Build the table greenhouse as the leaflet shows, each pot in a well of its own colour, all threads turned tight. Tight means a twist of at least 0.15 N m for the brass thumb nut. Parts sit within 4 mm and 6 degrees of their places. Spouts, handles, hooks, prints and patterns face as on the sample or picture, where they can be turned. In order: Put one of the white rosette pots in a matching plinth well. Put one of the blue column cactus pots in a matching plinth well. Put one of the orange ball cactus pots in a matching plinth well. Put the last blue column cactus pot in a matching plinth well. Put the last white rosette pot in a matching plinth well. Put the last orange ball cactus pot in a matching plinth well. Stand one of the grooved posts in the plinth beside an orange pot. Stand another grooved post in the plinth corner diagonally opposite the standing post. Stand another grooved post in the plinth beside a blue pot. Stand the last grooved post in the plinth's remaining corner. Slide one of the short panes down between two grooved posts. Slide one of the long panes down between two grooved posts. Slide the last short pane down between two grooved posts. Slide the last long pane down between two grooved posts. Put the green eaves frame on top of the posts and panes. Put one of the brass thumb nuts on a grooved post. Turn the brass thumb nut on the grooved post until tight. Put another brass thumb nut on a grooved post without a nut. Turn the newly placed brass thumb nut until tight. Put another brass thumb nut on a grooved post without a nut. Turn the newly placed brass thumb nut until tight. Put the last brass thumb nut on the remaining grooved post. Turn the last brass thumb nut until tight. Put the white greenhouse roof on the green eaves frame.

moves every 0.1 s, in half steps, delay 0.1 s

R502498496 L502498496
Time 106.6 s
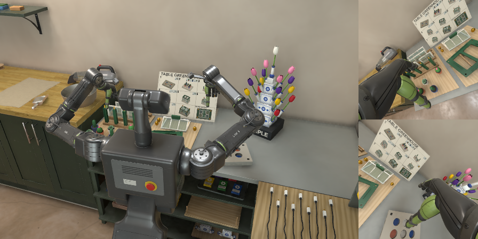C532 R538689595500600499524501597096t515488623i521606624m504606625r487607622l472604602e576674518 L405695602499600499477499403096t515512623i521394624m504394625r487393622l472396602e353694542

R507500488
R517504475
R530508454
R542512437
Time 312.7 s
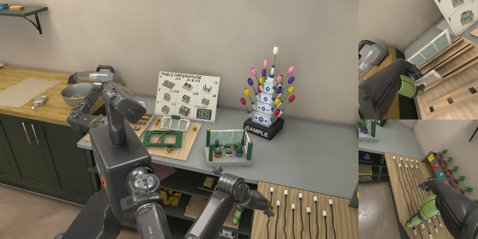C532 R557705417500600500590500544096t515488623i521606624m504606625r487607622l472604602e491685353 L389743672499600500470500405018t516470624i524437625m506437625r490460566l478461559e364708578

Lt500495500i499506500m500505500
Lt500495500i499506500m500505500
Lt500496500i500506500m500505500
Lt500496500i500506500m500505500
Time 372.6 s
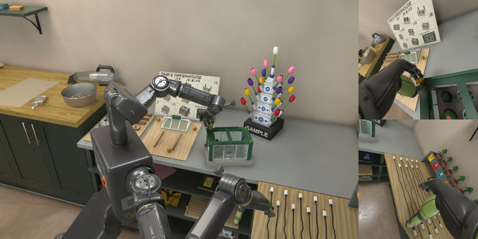C532 R558705417499600500590501545096t515488623i521606624m504606625r487607622l472604602e491685353 L537728590499600500530500405019t515470625i524437626m506437625r490458556l478458551e472660581

L496500500501602498500t500497499m500501499
L497498501500602500500
L497498501500602500500t499497499i499502499e419512546
L497498501500602500500t499496499m500502499
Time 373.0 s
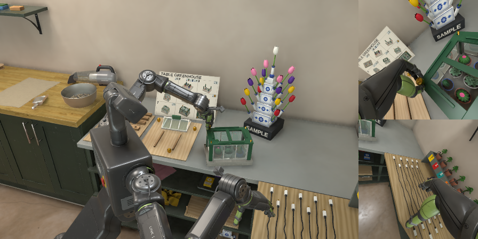C532 R558705417499600500590501545096t515488623i521606624m504606625r487607622l472604602e491685353 L537728590499600500447500415018t515470625i524437626m506437625r490458556l478458551e451659595

L497498501500600500500
L497498501500592500500e447528527
L497498503500580500500t500496499i500503499
L498498504498576499500t500495499m500503499
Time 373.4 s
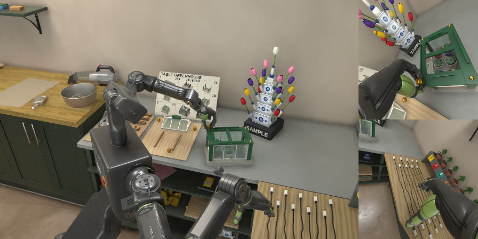C532 R558705417499600500590501545096t515488623i521606624m504606625r487607622l472604602e491685353 L536728590499600501407499464018t514470625i524437625m506437625r490458556l478458551e441663600

L499496502498574499500
L499496502501572498500e499558513
L499496502501578498500t500494499e516572509
L498498504500584500500i499503499e535574500
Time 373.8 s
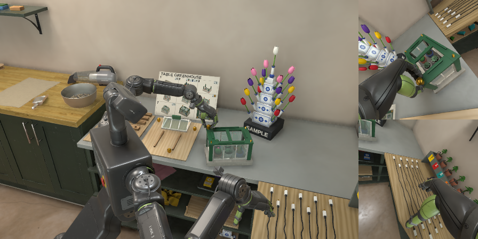C532 R558705417499600500590501544096t515488623i521606624m504606625r487607622l472604602e491685353 L537728590499600501403499525018t514470625i524437625m506437625r490458556l478458551e440677603

L497498501500590500500
L497498501500596500500m500503499
L499498502500600500500t499494498i500504499
L500498500501594498500
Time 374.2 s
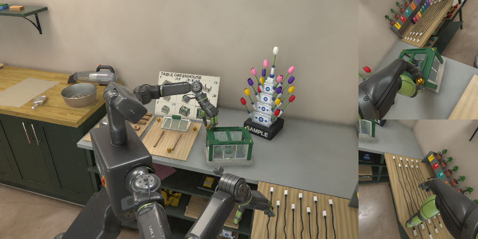C532 R558705417499600500590501544096t515488623i521606624m504606625r487607622l472604602e491685353 L537728591499600500441499580017t514469625i524437625m506437625r490458556l478458551e455685598

L498498499501586498500t499493498m500504499e599490440
L498496499502558501500
L497496501502524501500t500493498
hold
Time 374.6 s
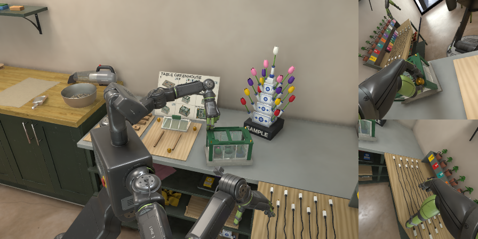C532 R558705417499600500590501545096t515488623i521606624m504606625r487607622l472604602e491685353 L537728590499600499488501599017t514469624i524438625m506438625r490458556l478458551e470684589

Lt500492498i499504499
hold
Lt501492498
Lt501499499i498497500m501497499
